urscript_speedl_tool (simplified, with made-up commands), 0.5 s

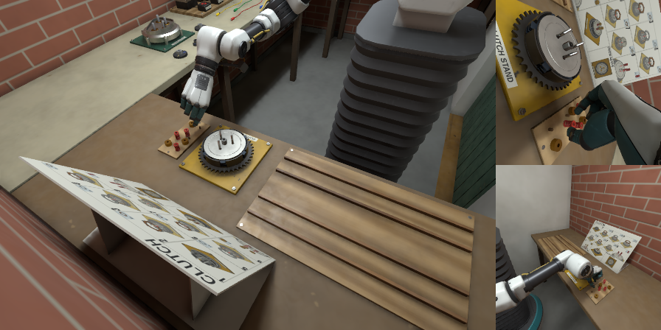R -188 497 617, -42 91 1, -2 0 -100, 12, tips 15 28 124, 15 67 126, 7 43 74, -10 41 66, -21 39 59. Base. Camera 558, -4 76 65, 100 6 0

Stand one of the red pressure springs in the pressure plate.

speedl(in_tool([-0.092, 0.074, -0.069, 0.00, 0.00, 0.00]), a=5)
rq_move(222)
set_thumb([0.000, 0.000, 0.000])
set_index([0.000, 0.000, 0.000])
set_middle([0.000, 0.000, 0.000])
set_ring([0.000, 0.000, 0.000])
set_little([0.000, 0.000, 0.000])
set_base([0.000, 0.000, 0.000])
